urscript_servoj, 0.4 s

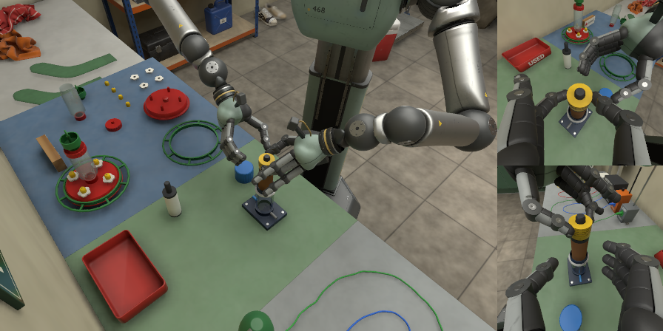R joints 67 63 -89 125 -19 -11 158, 526 -68 203, 45 72 -52, 87 -49 8, 69, tips 0 -44 145, 23 43 146, 0 43 147, -23 43 147. L joints 44 32 -35 104 -71 -8 148, 556 -9 229, 19 -79 -58, -97 -24 1, 30, tips 0 24 144, 23 -84 143, 0 -24 147, -23 -84 143. Torso joints 833. Base. Camera 1077 196 862, -58 -29 -76, -45 89 0
servoj([1.1760, 1.1073, -1.5474, 2.1764, -0.3334, -0.1922, 2.7661]) # right
rq_move(115) # right
set_thumb([0.000, -0.044, 0.145]) # right
set_index([0.023, 0.043, 0.146]) # right
set_middle([0.000, 0.043, 0.147]) # right
set_ring([-0.023, 0.043, 0.147]) # right
servoj([0.7679, 0.5505, -0.6190, 1.8147, -1.2400, -0.1319, 2.5797]) # left
rq_move(194) # left
set_thumb([0.000, 0.024, 0.144]) # left
set_index([0.023, -0.084, 0.143]) # left
set_middle([0.000, -0.024, 0.147]) # left
set_ring([-0.023, -0.084, 0.143]) # left
set_torso([0.833])
set_base([0.000, 0.000, 0.0000])

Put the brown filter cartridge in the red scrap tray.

servoj([1.1433, 1.1141, -1.5361, 2.1756, -0.2813, -0.1834, 2.8322]) # right
set_index([0.023, 0.042, 0.147]) # right
servoj([0.7682, 0.5508, -0.6187, 1.8154, -1.2403, -0.1318, 2.5805]) # left
rq_move(224) # left
set_thumb([0.000, -0.015, 0.122]) # left
set_index([0.023, -0.089, 0.140]) # left
set_middle([0.000, 0.034, 0.102]) # left
set_ring([-0.023, -0.089, 0.140]) # left
set_base([0.000, 0.000, 0.0002])
